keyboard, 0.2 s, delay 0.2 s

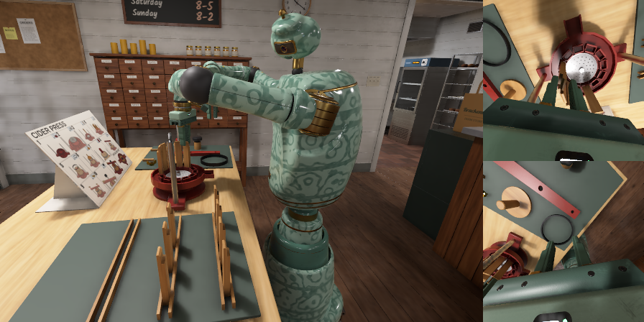R -143 212 1184, 0 100 -1, 60 1 80, 34. L -214 260 883, 0 100 0, -35 0 -94, 22. Base. Camera 442, 1 36 93, 100 -2 0

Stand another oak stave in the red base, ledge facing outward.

L> d16 r6 s46 e7
